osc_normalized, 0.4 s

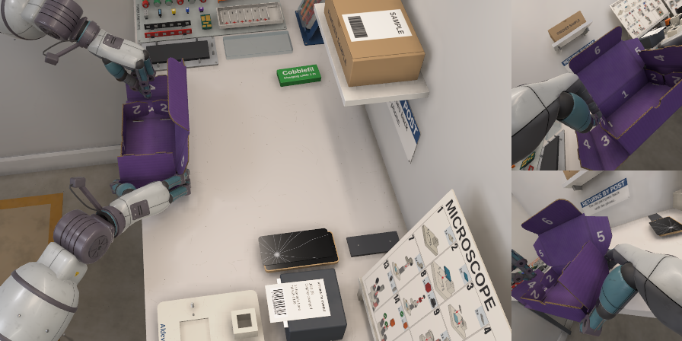R 778 16 35, 4 82 -57, 100 -2 3, 119, tips 22 -17 149, 29 137 148, 7 128 155. L 781 238 96, 28 -12 -95, -90 30 -30, 0, tips 15 -54 151, 25 -63 155, 9 -57 76. Base. Camera 893 -789 1132, 9 59 -81, 99 -15 0

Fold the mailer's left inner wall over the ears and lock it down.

[0.000, 0.000, 0.000, 0.000, 0.000, 0.000, -0.90, -0.001, 0.012, 0.006, -0.001, -0.008, 0.000, 0.000, -0.007, 0.006, 0.015, 0.121, -0.008, -0.052, 0.049, 0.231, 1.00, -0.013, 0.090, 0.025, -0.013, -0.091, 0.036, 0.000, 0.011, 0.033, 0.000, 0.000, 0.000]
